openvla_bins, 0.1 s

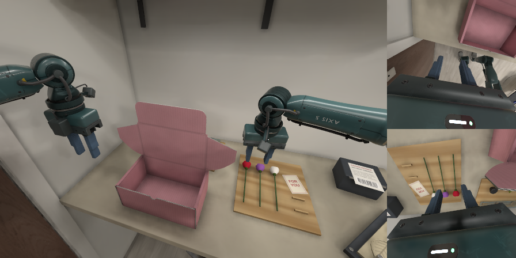R 204 94 545, 3 77 64, -98 -9 15, 45. L -283 59 453, 0 85 53, 96 14 -23, 40. Base. Camera 548, 0 -84 -54

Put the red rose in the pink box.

130 132 145 132 132 129 103 121 131 134 129 129 129 88 128 128 128
